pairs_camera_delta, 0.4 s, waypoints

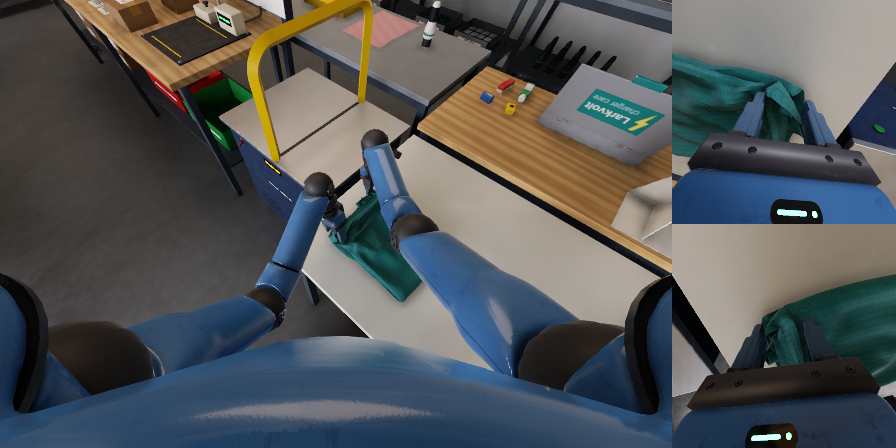R 144 -102 908, 15 58 80, 71 50 -50, 52. L -1 26 836, 19 54 82, -71 -50 50, 52. Base. Head 0 60. Camera 776, 0 -50 -87

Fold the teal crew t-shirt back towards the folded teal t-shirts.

R: position x=-9 y=-9 z=+4 rotation rx=-1.1 ry=-0.4 rz=+0.3 | L: position x=-9 y=-10 z=+2 rotation rx=-2.2 ry=-0.6 rz=+0.9 | base forward=+0 left=+0 turn_left=+0.0
